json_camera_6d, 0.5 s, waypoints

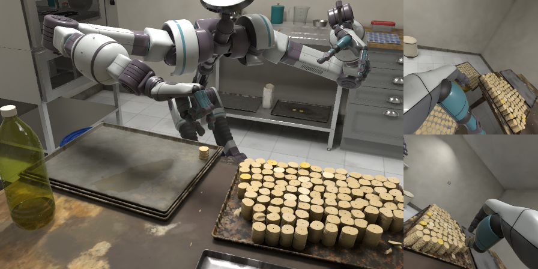R 8 -22 1021, 47 88 -4, 69 -40 -61, 4, tips 21 40 153, 24 76 155, 9 54 93. L 485 -233 1303, -59 77 -24, -78 -47 41, 119, tips 21 13 152, 30 -130 154, 6 -130 154. Camera 633, 0 -89 -45
{"right": {"position": [0.008, -0.022, 1.021], "rotation": [0.552, -0.256, 0.794, 0.687, -0.400, -0.607], "gripper": 0.004, "thumb": [0.021, 0.040, 0.153], "index": [0.024, 0.076, 0.155], "middle": [0.009, 0.054, 0.093]}, "left": {"position": [0.485, -0.233, 1.303], "rotation": [-0.208, -0.430, -0.878, -0.782, -0.467, 0.413], "gripper": 0.119, "thumb": [0.021, 0.013, 0.152], "index": [0.030, -0.130, 0.154], "middle": [0.006, -0.130, 0.154]}}

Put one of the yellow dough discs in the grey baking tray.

{"right": {"position": [0.027, -0.047, 0.983], "rotation": [0.648, -0.324, 0.690, 0.530, -0.459, -0.713], "gripper": 0.004, "thumb": [0.021, 0.041, 0.153], "index": [0.024, 0.076, 0.155], "middle": [0.009, 0.054, 0.093]}, "left": {"position": [0.485, -0.233, 1.303], "rotation": [-0.207, -0.431, -0.878, -0.782, -0.467, 0.414], "gripper": 0.119, "thumb": [0.021, 0.013, 0.152], "index": [0.030, -0.130, 0.154], "middle": [0.006, -0.130, 0.154]}}
